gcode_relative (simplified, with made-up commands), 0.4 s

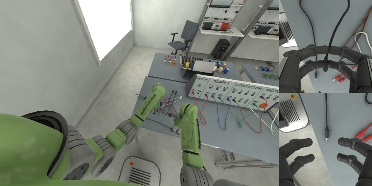R 429 -187 936, 0 0 -100, 97 -25 0, 47, tips 18 -31 131, 18 31 131, -18 31 131, -18 -31 131. L 515 0 964, 0 0 -100, 98 -19 0, 0, tips 18 11 129, 18 -2 128, -18 -10 132, -18 12 133. Base. Head 14 50. Camera 108 18 1656, 62 16 -77, 25 -97 0

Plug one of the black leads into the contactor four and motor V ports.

T1 G91 G1 X8.4 Y18.0 Z-40.7 A0.1 B0.1 C0.4 S33.7
T1 M100 (thumb) 0.0 4.9 0.0
T1 M100 (index) 0.0 -6.6 0.1
T1 M100 (middle) 0.0 -6.0 0.1
T1 M100 (ring) 0.0 6.1 -0.1
